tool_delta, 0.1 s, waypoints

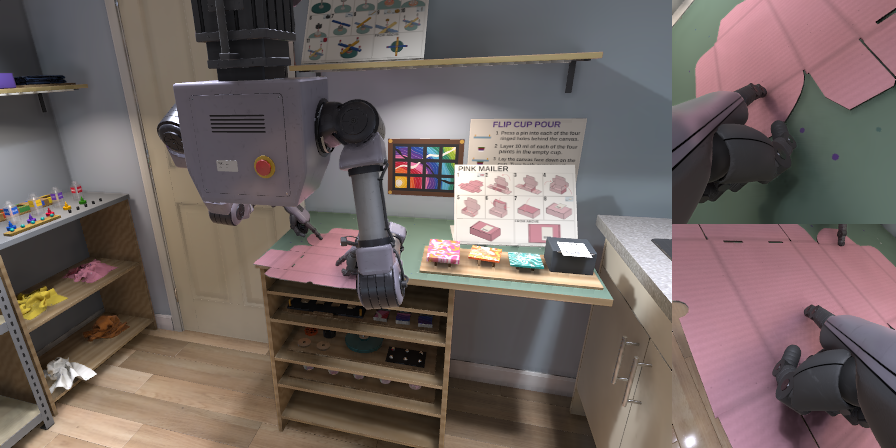R 21 635 1150, -12 97 -22, -29 18 94, 6, tips 32 76 90, 31 150 88, 5 44 75, -11 40 66, -27 37 61. L -182 621 1512, -22 97 11, -96 -23 17, 2, tips 33 -78 95, 31 -146 93, 5 -44 74, -11 -40 66, -27 -37 60. Base. Camera 1448, -1 36 93, 100 4 0

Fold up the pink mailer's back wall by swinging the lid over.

R499498505505500501496t500500500i499491511m500500500r500500500l500500501 L501501501499500502498t500500501i499509511m500500500r500500499l499500500 B500500500
